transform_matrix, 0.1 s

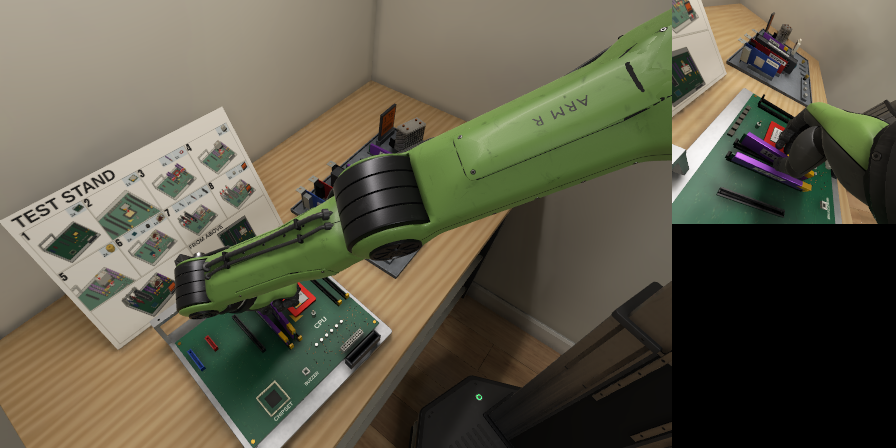R 412 -464 68, 3 0 -100, -99 -14 -3, 13, tips 15 33 124, 23 61 126, 6 61 125, -10 41 66. Base. Camera 482 -114 730, -32 -54 -78, -86 51 0
matrix: 0.144 -0.989 0.031 0.412 -0.990 -0.144 0.004 -0.464 0.000 -0.032 -0.999 0.068; gripper: 0.013; thumb: 0.015 0.033 0.124; index: 0.023 0.061 0.126; middle: 0.006 0.061 0.125; ring: -0.010 0.041 0.066
base: 0.000 0.000 0.000

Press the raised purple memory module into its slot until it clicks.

matrix: 0.144 -0.989 0.034 0.412 -0.990 -0.144 0.005 -0.464 0.000 -0.034 -0.999 0.068; ring: -0.010 0.041 0.065
